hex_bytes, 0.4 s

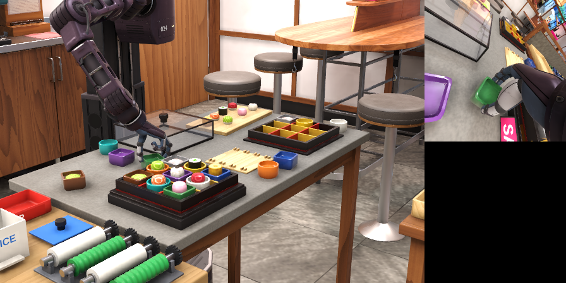R -172 570 1559, 0 100 0, 88 0 47, 56, tips 12 4 105, 20 72 105, 5 72 105, -8 34 56, -18 32 50. Base. Camera 607, 0 32 95, 100 1 0

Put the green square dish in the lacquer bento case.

7FE7FF7C780080080082480E87B7FE7F57EA8008007E87F58007FF7E480F7FA7E8800800800
